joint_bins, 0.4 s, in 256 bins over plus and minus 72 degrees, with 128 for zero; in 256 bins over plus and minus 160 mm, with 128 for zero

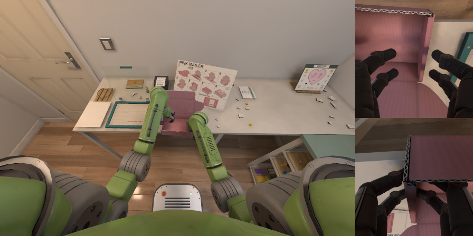R joints -17 -27 58 76 23 -101 -39, 511 -109 32, 40 -4 -92, 6 100 -1, 5, tips 19 -12 144, 18 9 141, -18 7 143, -18 -12 145. L joints -15 -8 61 63 48 -134 -28, 534 79 100, 17 -3 -98, 5 100 -2, 54, tips 18 35 146, 18 -35 147, -18 -34 147, -18 34 147. Torso joints 741. Base. Head 0 56. Camera 103 0 736, 57 0 -82, 0 -100 0

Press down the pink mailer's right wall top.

128 128 128 128 128 128 128 0 128 128 128 128 128 128 128 128 128 128 128 128 131 125 124 135 143 160 130 109 128 128 128 128 128 128 128 128 128 128 128 128 128 128 128 128 128 128
